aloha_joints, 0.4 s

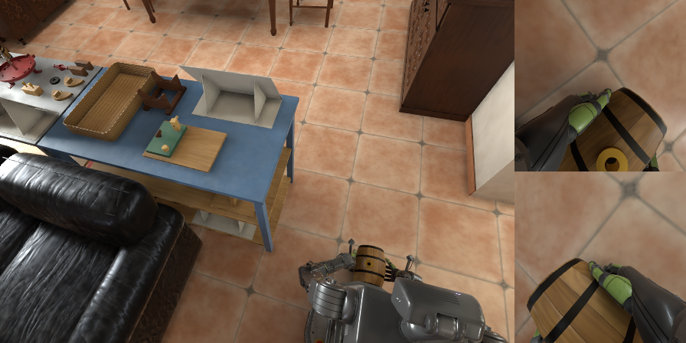R joints 18 12 -52 41 -109 25 -101, 392 -54 98, 11 90 -42, 26 -44 -86, 23, tips 68 86 89, 30 117 117, 5 130 121, -20 122 116, -43 102 101. L joints 20 17 -69 58 36 -29 133, 386 30 121, 17 -84 -52, -21 -55 81, 20, tips 69 -87 87, 31 -117 117, 6 -127 122, -19 -120 117, -44 -103 100. Torso joints 17. Base. Camera -126 307 1791, 47 24 -85, 31 -95 -10
[0.356, 0.302, -1.196, 1.013, 0.626, -0.500, 2.324, 0.21, 0.069, -0.087, 0.087, 0.031, -0.117, 0.117, 0.006, -0.127, 0.122, -0.019, -0.120, 0.117, -0.044, -0.103, 0.100, 0.307, 0.212, -0.906, 0.714, -1.905, 0.444, -1.758, 0.24, 0.068, 0.086, 0.089, 0.030, 0.117, 0.117, 0.005, 0.130, 0.121, -0.020, 0.122, 0.116, -0.043, 0.102, 0.101, 0.017, 0.000, 0.000, 0.000]

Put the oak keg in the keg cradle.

[0.359, 0.351, -1.215, 1.030, 0.725, -0.455, 2.246, 0.18, 0.068, -0.088, 0.086, 0.030, -0.110, 0.120, 0.006, -0.130, 0.122, -0.020, -0.122, 0.116, -0.044, -0.103, 0.100, 0.304, 0.235, -0.872, 0.700, -1.796, 0.473, -1.895, 0.17, 0.069, 0.088, 0.087, 0.030, 0.109, 0.121, 0.005, 0.129, 0.121, -0.020, 0.122, 0.115, -0.043, 0.103, 0.100, 0.017, 0.000, 0.000, 0.000]
